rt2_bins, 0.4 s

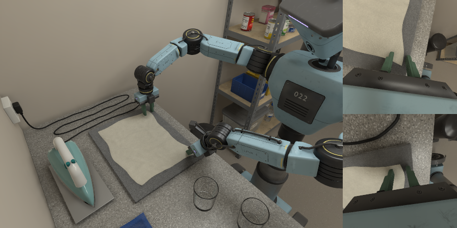R 446 -514 26, 0 0 -100, -100 -4 0, 33. L 440 -190 29, 2 -56 -83, -100 -4 0, 33. Camera 860 214 706, -47 -61 -64, -79 61 0

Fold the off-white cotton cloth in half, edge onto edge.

0 131 128 127 129 128 126 190 130 128 128 128 128 128 191
